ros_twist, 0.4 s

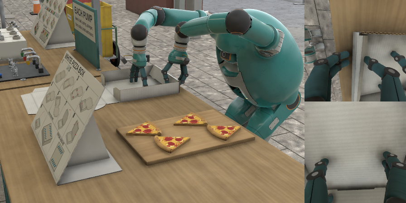R 611 -6 16, 1 0 -100, -4 -100 0, 126, tips 0 -75 146, 12 74 146, -12 74 146. L 483 74 32, 19 -2 -98, 98 -4 19, 34, tips 0 29 145, 12 -22 145, -12 -22 146. Base. Camera 1320 1634 647, -40 -84 -37, -90 43 0

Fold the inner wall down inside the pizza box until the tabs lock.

right_twist: {linear: {x: 0.000, y: 0.000, z: 0.000}, angular: {x: 0.00, y: 0.00, z: 0.00}}
right_gripper: {position: 0.118}
right_thumb: {thumb_x: 0.000, thumb_y: 0.000, thumb_z: 0.000}
right_index: {index_x: 0.000, index_y: 0.000, index_z: 0.000}
right_middle: {middle_x: 0.000, middle_y: 0.000, middle_z: 0.000}
left_twist: {linear: {x: 0.000, y: 0.000, z: 0.000}, angular: {x: 0.00, y: 0.00, z: 0.00}}
left_gripper: {position: 0.016}
left_thumb: {thumb_x: 0.000, thumb_y: -0.006, thumb_z: -0.001}
left_index: {index_x: 0.000, index_y: 0.003, index_z: 0.000}
left_middle: {middle_x: 0.000, middle_y: 0.003, middle_z: -0.001}
cmd_vel: {linear: {x: 0.000, y: 0.000}, angular: {z: 0.000}}
